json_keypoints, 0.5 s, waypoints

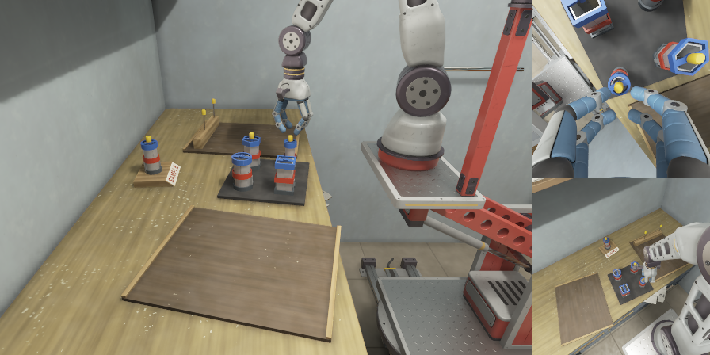R 585 -116 147, -1 0 -100, 87 -50 -1, 26, tips 19 -21 147, 18 21 147, -18 17 145, -18 -16 145. Base. Camera 672 915 531, -1 -88 -48, -100 0 1
{"arm": {"points": [586.8, -116.2, 267.2, 564.9, -104.6, 147.5, 605.2, -127.6, 146.9], "thumb": [18.7, -21.3, 146.5], "index": [18.4, 21.2, 146.6], "middle": [-18.4, 17.0, 145.1], "ring": [-18.4, -16.0, 145.2]}, "base": [0.0, 0.0, 0.000]}

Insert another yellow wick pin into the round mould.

{"arm": {"points": [741.0, -248.8, 272.2, 715.8, -234.5, 152.5, 764.0, -262.1, 151.9], "thumb": [18.7, -25.1, 147.1], "index": [18.4, 26.1, 147.2], "middle": [-18.4, 25.3, 146.8], "ring": [-18.4, -24.7, 146.5]}, "base": [0.0, -0.2, 0.000]}
